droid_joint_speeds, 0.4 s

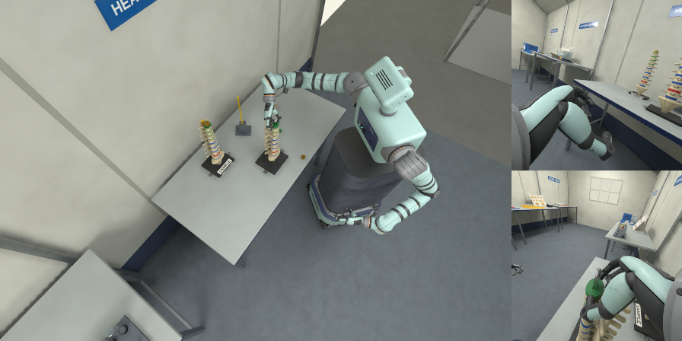R joints 66 53 -18 96 130 -98 52, 525 -133 1048, -36 47 -81, 78 63 2, 21, tips 14 16 91, 14 62 92, 5 38 53. L joints -32 11 17 122 120 -55 -8, 296 269 764, 37 -85 -39, -93 -31 -20, 34, tips 13 -7 93, 13 -72 93, 5 -37 62. Torso joints 179. Base. Camera 771 593 2056, -8 -46 -89, -97 24 -4

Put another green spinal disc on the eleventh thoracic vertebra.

[-0.03, 0.00, 0.00, 0.01, -0.02, 0.02, -0.01, 0.93, 0.000, 0.000, 0.000, 0.000, -0.005, -0.003, 0.000, 0.000, 0.000, 0.00, 0.00, 0.00, 0.00, 0.00, 0.00, 0.00, 0.57, 0.000, 0.000, 0.000, 0.000, 0.000, 0.000, 0.000, 0.000, 0.000, 0.000, 0.000, 0.000, 0.000]
